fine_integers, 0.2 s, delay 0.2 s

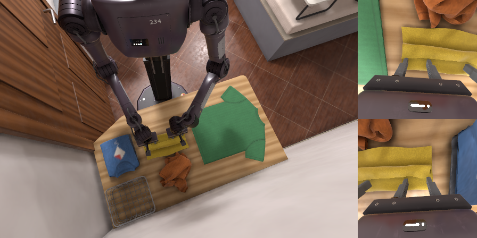R 428 -86 43, 9 2 -100, 20 -98 0, 49. L 397 78 42, 8 2 -100, 20 -98 0, 49. Base. Camera 600 53 1159, -26 4 -96, 11 99 1
42778,-8552,4299,-31096,-3135,-1370,4875,39740,7838,4183,-31131,-3130,-1310,4853,0,0,0

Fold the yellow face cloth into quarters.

42838,-8610,4296,-31127,-3154,-1423,4875,39736,7818,4181,-31134,-3135,-1329,4853,-22,8,1
